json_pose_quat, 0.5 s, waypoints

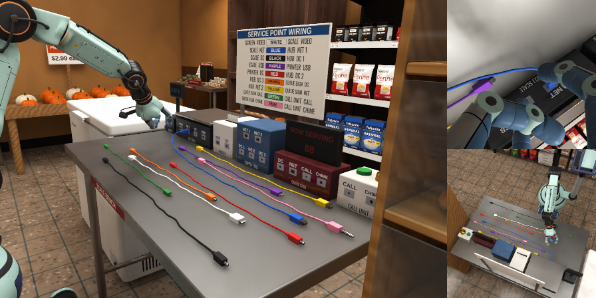R 551 162 883, 49 37 -79, 62 49 61, 38, tips 0 28 103, 23 13 146, -23 13 146. Base. Camera 40 -943 1153, 56 78 -28, 81 -59 1
{"arm": {"position": [0.551, 0.162, 0.883], "rotation": [0.148, 0.415, 0.851, 0.287], "gripper": 0.038, "thumb": [0.000, 0.028, 0.103], "index": [0.023, 0.013, 0.146], "middle": [-0.023, 0.013, 0.146]}, "base": [0.000, 0.000, 0.000]}

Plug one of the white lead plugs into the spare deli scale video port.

{"arm": {"position": [0.464, 0.113, 0.878], "rotation": [0.057, 0.164, 0.936, 0.307], "thumb": [0.000, 0.028, 0.102], "index": [0.024, 0.013, 0.147]}}
